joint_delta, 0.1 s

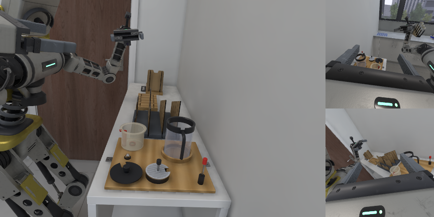R joints 18 55 61 126 -55 89 12, 268 -312 379, 61 79 -9, 75 -61 -24, 110. L joints 55 43 -9 116 -64 67 -24, 384 112 379, 17 -98 -7, -98 -15 -16, 110. Torso joints 356. Base. Camera 475 -791 411, 9 93 -35, 99 -6 10

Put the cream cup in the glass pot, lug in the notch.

R527492449502483502535500 L498500500501500500499500 B500500500
